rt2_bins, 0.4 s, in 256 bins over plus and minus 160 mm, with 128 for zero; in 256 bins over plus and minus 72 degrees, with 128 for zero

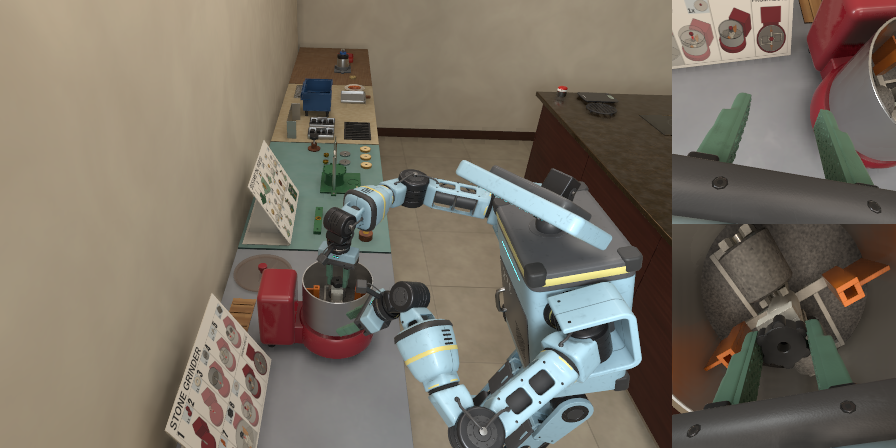R 579 -106 220, 1 2 -100, 95 -31 0, 37. L 553 130 284, 66 -28 -70, -39 -92 0, 54. Base. Camera 586 1051 1197, 0 -83 -56, -100 -2 2

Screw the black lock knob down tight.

0 128 128 128 127 129 46 209 128 128 128 128 128 128 129 128 128 128
